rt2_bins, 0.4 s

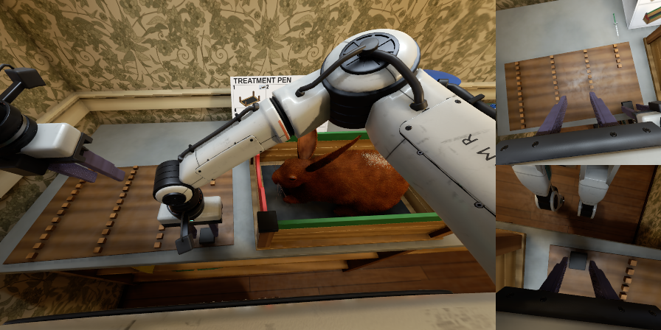R 312 112 848, 0 0 -100, -3 100 0, 51. L 394 318 1029, 29 0 -96, 0 -100 0, 54. Base. Head -3 50. Camera 147 -4 1340, 64 -3 -76, -5 -100 0

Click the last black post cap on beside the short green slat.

0 129 128 115 128 128 130 153 128 128 128 128 128 128 147 128 128 128 128 128
